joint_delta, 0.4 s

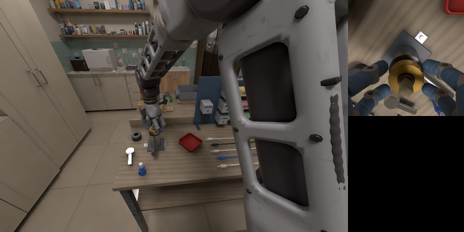R joints -27 22 104 0 53 166, 774 237 118, 0 1 -100, -76 -64 0, 45, tips 19 -30 146, 18 30 147, -18 30 147, -18 -31 147. Torso joints 343. Camera 322 181 493, 82 -8 -56, -10 -100 0

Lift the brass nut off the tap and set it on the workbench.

R500500500500500492485t500507501i500493500m500493500r500507500
